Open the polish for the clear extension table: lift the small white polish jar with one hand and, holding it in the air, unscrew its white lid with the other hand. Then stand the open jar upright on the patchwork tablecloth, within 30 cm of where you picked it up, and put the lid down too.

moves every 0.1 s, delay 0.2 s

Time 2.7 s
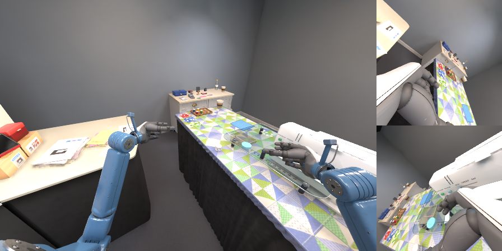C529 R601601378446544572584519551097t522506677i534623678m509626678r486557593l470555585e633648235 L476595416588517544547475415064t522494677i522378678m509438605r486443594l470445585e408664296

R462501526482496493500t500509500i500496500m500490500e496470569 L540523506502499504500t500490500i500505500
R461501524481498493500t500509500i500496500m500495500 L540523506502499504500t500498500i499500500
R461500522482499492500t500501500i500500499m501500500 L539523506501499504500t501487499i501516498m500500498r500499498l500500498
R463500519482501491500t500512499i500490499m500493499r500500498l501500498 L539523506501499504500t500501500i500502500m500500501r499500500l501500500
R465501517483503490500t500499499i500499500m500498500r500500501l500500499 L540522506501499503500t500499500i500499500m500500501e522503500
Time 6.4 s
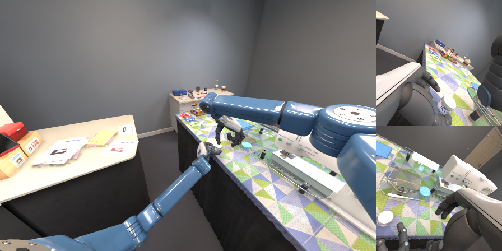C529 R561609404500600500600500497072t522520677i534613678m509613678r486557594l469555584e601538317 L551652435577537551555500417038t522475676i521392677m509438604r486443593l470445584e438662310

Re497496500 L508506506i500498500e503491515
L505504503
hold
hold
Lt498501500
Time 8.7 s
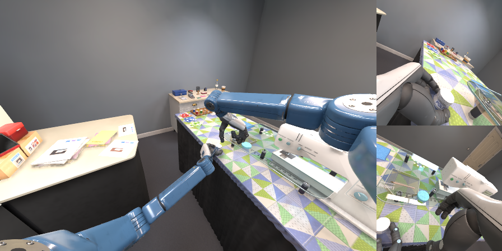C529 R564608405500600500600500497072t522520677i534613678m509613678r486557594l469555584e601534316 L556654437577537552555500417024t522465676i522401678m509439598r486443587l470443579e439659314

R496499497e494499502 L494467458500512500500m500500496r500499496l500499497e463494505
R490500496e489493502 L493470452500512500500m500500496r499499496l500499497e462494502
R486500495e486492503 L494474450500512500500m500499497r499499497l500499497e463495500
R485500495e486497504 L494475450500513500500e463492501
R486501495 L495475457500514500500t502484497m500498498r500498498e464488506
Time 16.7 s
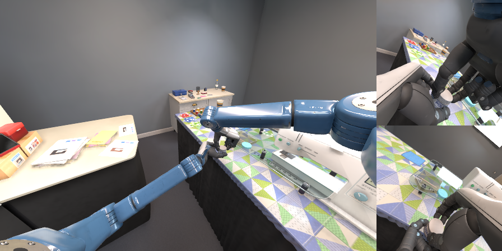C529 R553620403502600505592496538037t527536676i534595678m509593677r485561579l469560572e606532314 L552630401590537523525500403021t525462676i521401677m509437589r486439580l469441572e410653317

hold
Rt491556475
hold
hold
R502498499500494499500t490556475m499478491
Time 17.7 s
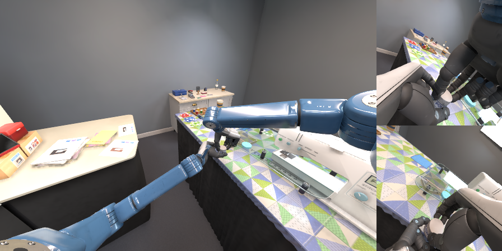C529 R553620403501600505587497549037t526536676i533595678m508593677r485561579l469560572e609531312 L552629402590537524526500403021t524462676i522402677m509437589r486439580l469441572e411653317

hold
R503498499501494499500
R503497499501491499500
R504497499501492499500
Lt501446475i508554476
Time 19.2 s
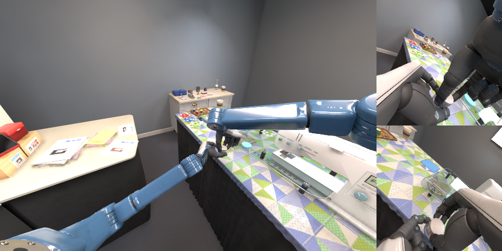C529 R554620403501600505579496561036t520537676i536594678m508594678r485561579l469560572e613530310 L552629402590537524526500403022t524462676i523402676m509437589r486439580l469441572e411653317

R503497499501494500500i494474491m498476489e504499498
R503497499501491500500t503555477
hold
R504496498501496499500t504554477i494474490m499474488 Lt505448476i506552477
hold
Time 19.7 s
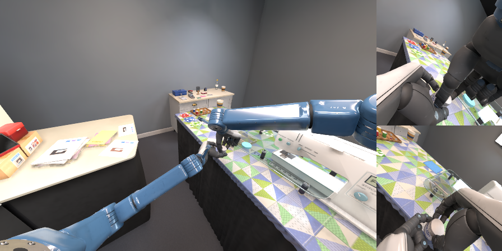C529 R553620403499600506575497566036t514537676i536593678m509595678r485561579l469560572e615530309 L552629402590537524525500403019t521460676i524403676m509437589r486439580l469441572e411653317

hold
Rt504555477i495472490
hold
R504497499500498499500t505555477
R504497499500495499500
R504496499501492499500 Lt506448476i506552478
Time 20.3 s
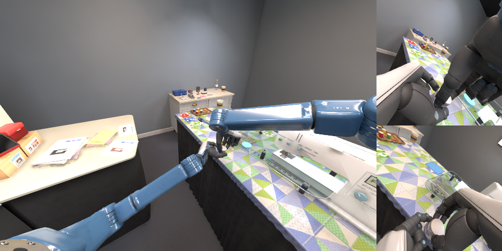C529 R553620403499600505574497567036t516537676i535594678m509595678r485561579l469560572e615530309 L552629401590537523525500403019t521460676i524403676m509437589r486439580l469441572e411653317

R504496499501493499500t505555476
hold
hold
R503497499501495499500
R503497499501491499500
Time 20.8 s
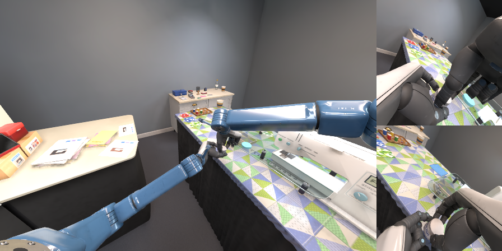C529 R553620403499600505570497572037t519536676i535594678m509594678r485561579l469560572e617530307 L552629402590537523525500403019t522460676i524403676m509437589r486439580l469441572e411653317

hold
R503496499501496500500t502556476i495470489
Lt506448476
hold
hold
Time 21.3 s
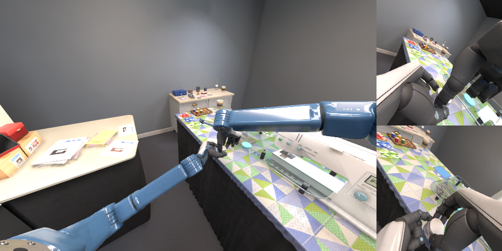C529 R553620403498600505564497577037t521536676i534594678m509593678r485561579l469560572e619530306 L552629402590537523525500403019t523460676i524403676m509437589r486439580l469441572e410653317

R503497499501495499500
R503497499501492499500
R503497499501493499500
Re503499498
Rm500478490
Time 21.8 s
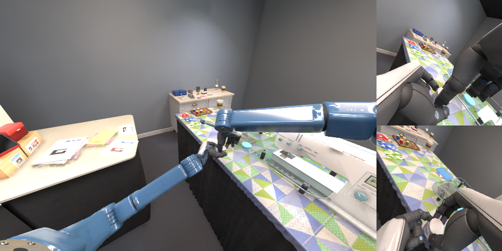C529 R553620403499600505559497580037t523536677i534595678m508593677r485561579l469560572e621530305 L552630402590537524525501403019t524460676i523403676m509437589r486439580l469441572e410653317

hold
hold
R503497499501494500500
R503497499501491500500
hold
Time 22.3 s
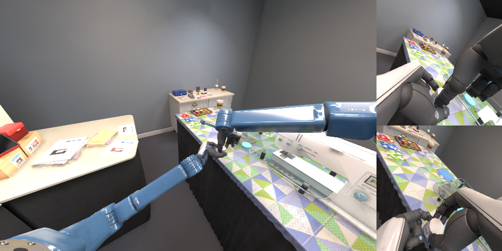C529 R553621403498600504556497583037t525536677i534595678m509592677r485561579l469560572e622530305 L552630402590537524525500403019t524460676i523403676m509437589r486439580l469441572e411653317

R502496499502496499500t496556475
hold
hold
R502497499
Rt494556475
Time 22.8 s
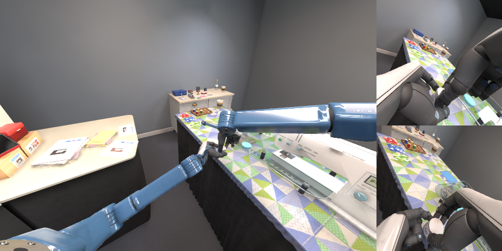C529 R553620403498600505554497584037t526536676i534595678m509592677r485561579l469560572e623530304 L552630402590537524526501403019t524460676i523403676m509437589r486439580l469441572e411653317

R502497499501497500500
R502497499501494500500
R502497499501491499500
R503497499501492499500
Rt492556475
hold
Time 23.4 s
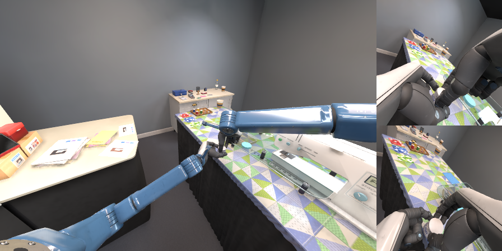C529 R553620403498600504548497588037t527536676i534596679m509592677r485561579l469560572e624530303 L552630402590537525526501403019t525460676i523403676m509437589r486439580l469441572e411653317

hold
R502497498502493499500
R502497498502490499500
Rt490556475i496468488m499479491e507500495
R503497499501495500500
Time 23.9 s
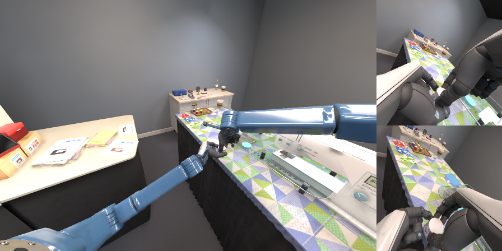C529 R553620403498600505543497590036t528536676i534596679m509592677r485561579l469560572e626531302 L552630402589537525527501404019t526460676i523403676m509437589r486439580l469441572e411654316

R502497499t488555476
hold
hold
R502498499502492499500
R502498499502489499500
R503497498501490500500
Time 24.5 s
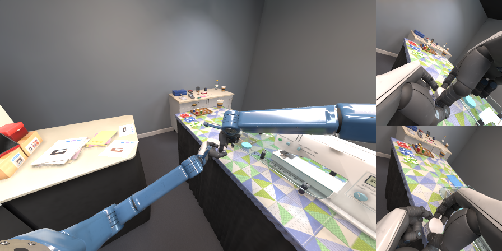C529 R553620403497600504541497591036t528536676i534596679m508592677r485561579l469560572e627530301 L552630402589537525527501404019t526460676i523403676m509437589r486439580l469441572e412654316

R503497498
hold
R504499499502497499500
hold
Lt502453478
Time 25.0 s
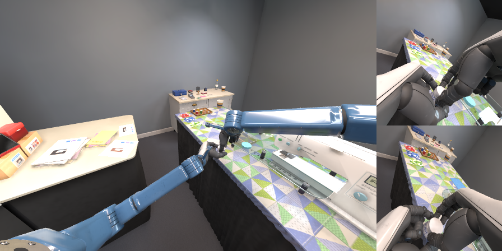C529 R553620403496600504536497593036t527537676i535596679m508593678r485561579l469560572e628531300 L552630401589537525526501404014t525456674i523403676m509437589r486439580l469441572e411654316

R505499499 L498499500
R511501502501495499500 L504501503499501500500
R519504506501492499500 L512504507499499500500
R526509509501490499500 L520509509499496500500
R530513511501489499500e515512491 L523514510499494500500e534509499
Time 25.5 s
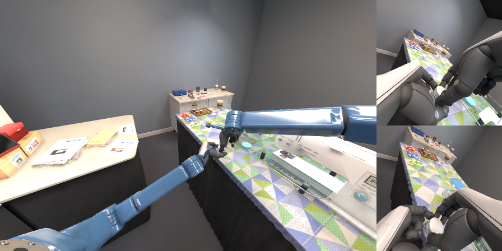C529 R555621404496600505534497594036t527537676i535596679m508593678r485561579l469560572e631532299 L554631403589537526528501404014t525455674i523403676m509437589r486439580l469441572e417655316

R529518510501488499500t488554476m500478489e515515491 L522519509499493500500e535510495
R525522510502487499500e514518493 L519522508499492500500e534510491
R521526508502486500500e513521494 L515526506499492500500e532510486
R517527506502487500500 L511527505499492500500t503454479i508553477e528509485
R512525503502491499500 L506526502499495500500e515505491
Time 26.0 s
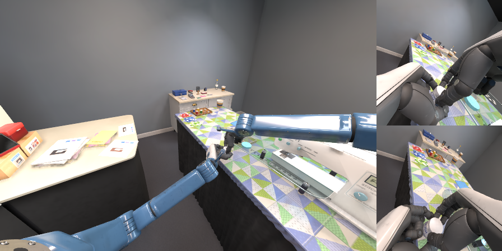C529 R566630410496600503518498598036t527537676i535596679m508593678r485561579l469560572e636538296 L565640408584537540543501410014t525455674i523403676m509437589r486439580l469441572e436662310

R509521501 L503522501e498499503
R505515501 L498516501e488494511
R504510500502497499500 L496511501e486493513
R503505500 L496506500e488494511
hold
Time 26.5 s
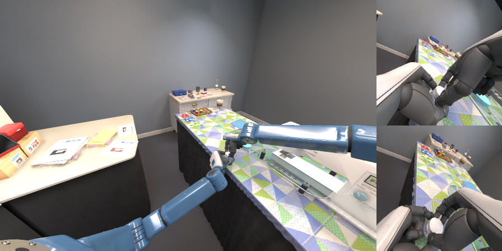C529 R569641411495600503510498599037t526537676i535596679m508593678r485561579l469560572e637545296 L569651410580537547550501414014t524455674i521403676m509437589r486439580l469441572e439663308

hold
hold
Rt487549480i496472490m500480491 Lt500476492i504529492
Rt485542484i497475492m501483493r500501499l500500499 Lt501500500i500501500
Rt484535487i497479493m501486494 Lt500499500i500499500
Rt486528491i497483495m501489495 Lt499498499i500499500
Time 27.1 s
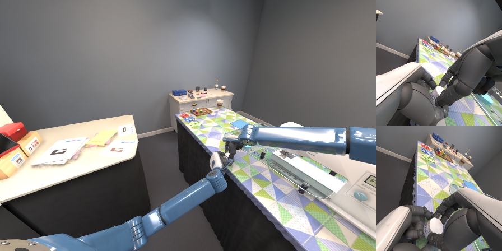C529 R569642411495600503510498599037t524537676i535596679m509594678r485561579l468560572e637545296 L569652410580537547550501414017t525458675i521403677m509437589r486439580l469441572e439663309

Rt496523493i496485496m500487495l501500500 Lt500495498i500501499
Rt505520496i497488497 Li500500499
Rt507519496i497489497l501500501 Lt500498499i500496500m500500501r500500501l500500501
Rt507519496i497490497m498486495 Lt499508500i500489501m500501507r500500504l500501502
Rt507520496m498488495 Lt499514501i501485502m500501508r500501506l501503507
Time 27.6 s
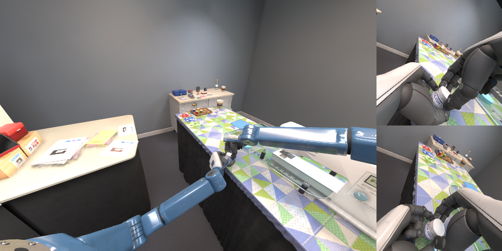C529 R570642412496600504508497600037t510537675i536593678m511598679r486562579l468560571e637545296 L569653410581538545549501413023t524463675i521400676m509437589r486439580l469441572e437662309

Rt506520496 L498498499t498515501i500491501m500500509r500502505l501502504
Rt507520496m500489496 Li500498501m500500508r500505506l501502507
Rt506517497i498491498m500491498 Lt499502501i500503500m500501507r500503506l501501506
Rt506514497i498493498m500493498 L498499498500499500500i500503500m500501505r500501507l501501506
Rm500494498 L496500498500497499500t500495500r500499504
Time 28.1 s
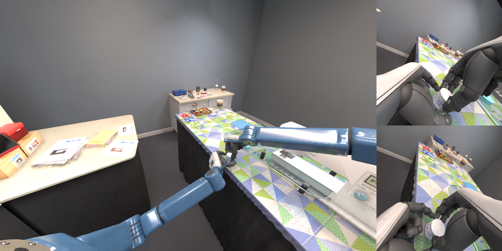C529 R570642412496600504508496600038t515535676i535593678m509595678r486562579l468560572e638545296 L568652410581538545548500412045t521479676i521387678m509438603r486444590l469444582e437662310

Rt504515497 L495501497500496499500t501489499i501508499m500500498r500499499l500500499
L497502497500496500500t500498500i500501500m500499500r500500501l501500500
L498501498501497500500t500503500m500500501
Ll500500501
Rt504515497 L499499500500499500500
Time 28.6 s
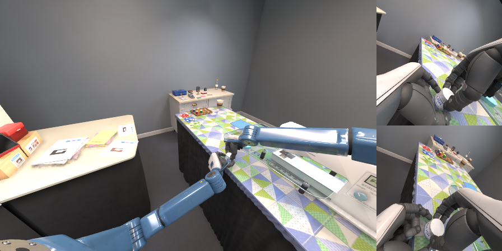C529 R570642412496600504508496600039t518534676i535594678m509595678r486562579l468560572e638545296 L567653409579537549553500415036t522472676i522392678m509438604r486443593l470445584e439664306

hold
hold
hold
hold
R499498499
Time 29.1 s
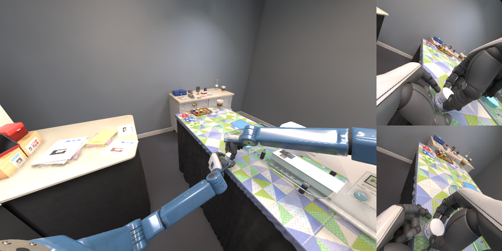C529 R570642412496600504508496600039t520534677i535595678m509595677r486562579l468560572e638545296 L567653410578537550554500416041t521477676i521390678m509438606r486443594l469445585e439664306

hold
Rt503515497i498491498
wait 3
R499491496500507500500 L499491495e502498504
R500483492500515500500 L500482491500499500500e499494511
R501476487500522499500t503517497i498490498 L501475485500498500500e500490517
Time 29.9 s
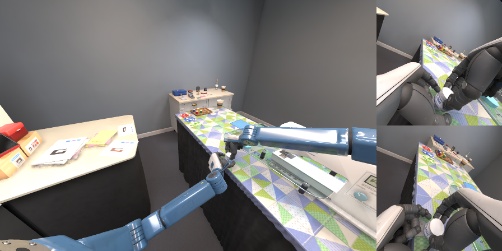C529 R570642412496600504508496600039t521534677i535595678m509594677r486562579l468560572e637545296 L567653409578537550554500416041t521477676i521390678m509438606r486443594l469445585e439664306

R503474483499526499500t504519496i498489497m500494498 L502473481500497500500e505493512
R504473479499528499500t504521496i498488497m500493498 L504473476500497500500e513499502
R506473477498529498500t503521495 L506473473500497500500e518502497
R506475475498530498500 L508475472500497500500e520502495
R506476474498530498500i497487497 L508477472500497500500e521502494
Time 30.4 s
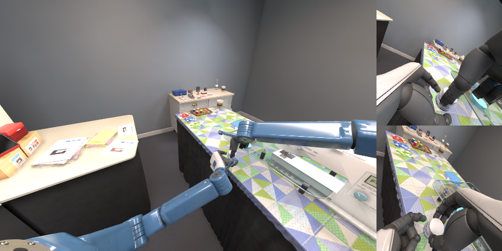C529 R572630404497600506549496587039t523535677i535595678m509594677r486562579l468560572e635536296 L568641401576537553557500418041t521477676i521390678m509438606r486443594l469445585e442662309

R505479475497530498500 L508479473500497500500e522502494
R505481478497530498500 L507481475500497500500e521501494
R504484482497530498500 L506483480500497500500e519500496
R503486486497528498500 L505486484500497500500e517499497
R500488491497524498500 L504490490500497500500
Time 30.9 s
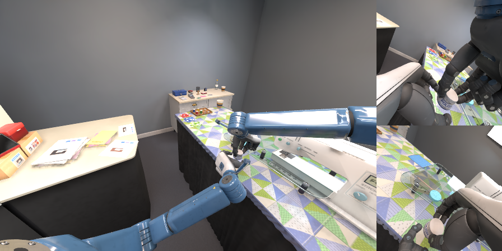C529 R576620392501600506587496549039t523535677i534595678m509594677r486562579l468560572e628530300 L571631388573538557562500421041t522477676i521390678m509438606r486443594l469445585e452664306

R499491495498519499500 L502492494
R499495497498511499500 L500495497
hold
hold
hold
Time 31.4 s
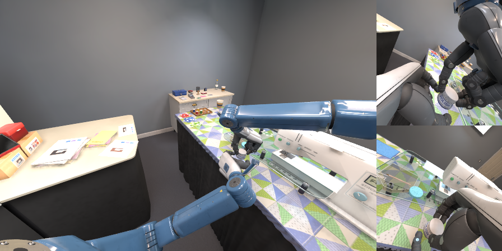C529 R577616389503600502598497518039t523535677i534595678m509594677r486562579l468560572e622530304 L572627384571538560564500424041t522477676i521390678m509438606r486443594l469445585e456663305

hold
hold
L499499500
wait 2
Rt501521495
hold
